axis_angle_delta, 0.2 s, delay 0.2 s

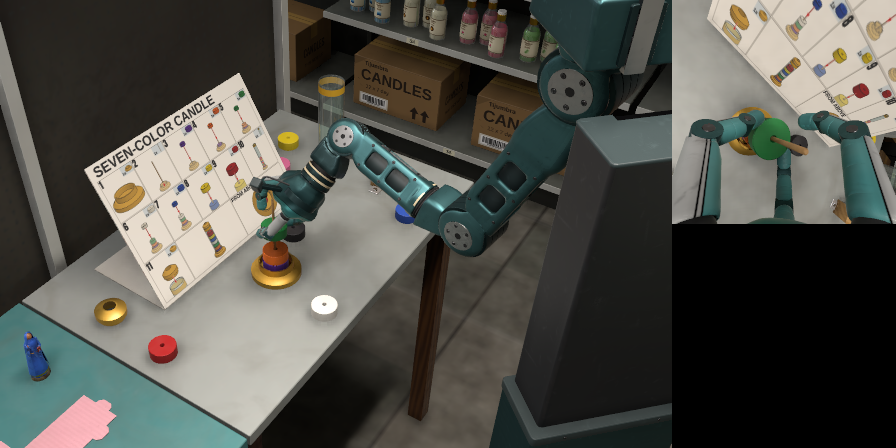R 441 372 132, 46 43 -78, 82 -54 18, 50, tips 0 -35 153, 24 14 150, -31 18 152. Base. Camera -740 526 1114, 74 -18 -64, -22 -98 1

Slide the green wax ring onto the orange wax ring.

position: 0.0 0.0 -3.7; gripper: 3.4; thumb: 0.0 0.7 -0.2; index: -0.3 -0.1 -0.1; middle: 1.0 -0.5 -0.3
base: 0.0 0.0 0.0
